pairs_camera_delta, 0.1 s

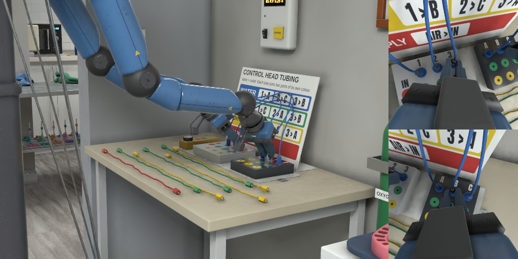R 231 69 1711, 41 64 65, 82 5 -57, 14. L 149 41 1857, 66 72 20, 8 19 -98, 14. Base. Camera 466, 1 -98 -20

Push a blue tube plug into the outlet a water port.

R: position x=+0 y=+6 z=+1 rotation rx=-0.5 ry=+0.4 rz=-0.8 grip=-14 | L: position x=-1 y=+5 z=+1 grip=-14 | base forward=+0 left=+0 turn_left=+0.0
